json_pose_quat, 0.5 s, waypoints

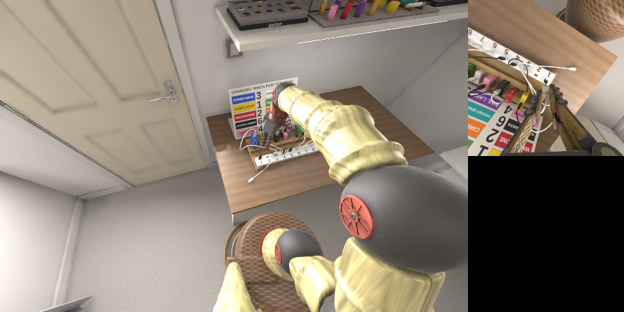R 474 38 203, 3 4 -100, -74 67 0, 15. Base. Camera 42 192 812, 51 0 -86, 1 -100 0
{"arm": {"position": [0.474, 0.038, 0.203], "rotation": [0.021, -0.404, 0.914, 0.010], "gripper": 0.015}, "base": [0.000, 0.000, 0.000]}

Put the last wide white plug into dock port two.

{"arm": {"position": [0.494, 0.008, 0.147], "rotation": [0.089, -0.151, 0.985, 0.010], "gripper": 0.006}}
